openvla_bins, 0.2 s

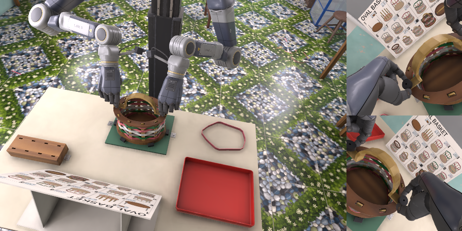R -211 -52 878, -8 63 77, 8 78 -63, 9, tips 16 30 124, 15 63 125, 7 43 68, -10 40 61, -21 40 55. L -32 -20 867, -8 63 78, 28 -73 62, 9, tips 13 -29 124, 15 -64 125, 6 -43 68, -10 -40 61, -21 -40 55. Base. Camera 813, 7 -63 -77

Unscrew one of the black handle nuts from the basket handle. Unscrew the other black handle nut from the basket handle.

127 128 129 133 86 76 0 128 128 128 128 128 128 128 128 126 128 128 127 128 128 127 128 128 128 132 86 76 0 129 127 128 128 128 128 128 128 126 128 128 127 128 128 127 128 128 128
